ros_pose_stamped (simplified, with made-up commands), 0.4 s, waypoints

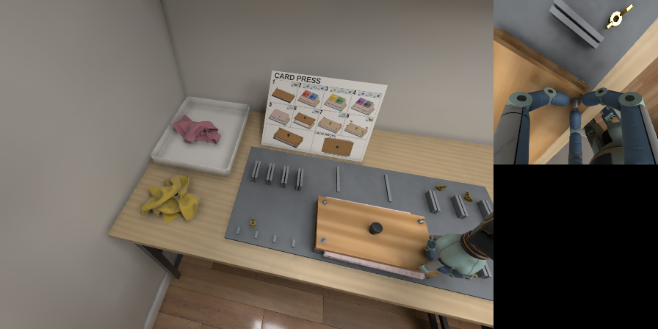R 329 -232 66, -1 1 -100, -100 -9 0, 22, tips 0 -19 132, 16 9 132, -17 9 133. Base. Camera 44 227 738, 60 14 -79, 23 -97 0
pose: {position: {x: 0.3291, y: -0.2316, z: 0.0660}, orientation: {x: -0.738, y: 0.675, z: 0.005, w: 0.001}}
gripper: {position: 0.0223}
thumb: {thumb_x: 0.0000, thumb_y: -0.0192, thumb_z: 0.1324}
index: {index_x: 0.0165, index_y: 0.0094, index_z: 0.1324}
middle: {middle_x: -0.0170, middle_y: 0.0090, middle_z: 0.1326}
base: {forward: 0.0000, left: 0.0000, turn_left: 0.000}

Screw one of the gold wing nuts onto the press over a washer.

pose: {position: {x: 0.3290, y: -0.2311, z: 0.0960}, orientation: {x: -0.738, y: 0.675, z: 0.005, w: 0.001}}
gripper: {position: 0.0228}
thumb: {thumb_x: 0.0000, thumb_y: -0.0193, thumb_z: 0.1324}
index: {index_x: 0.0160, index_y: 0.0091, index_z: 0.1324}
middle: {middle_x: -0.0170, middle_y: 0.0096, middle_z: 0.1326}
base: {forward: 0.0000, left: -0.0001, turn_left: 0.000}
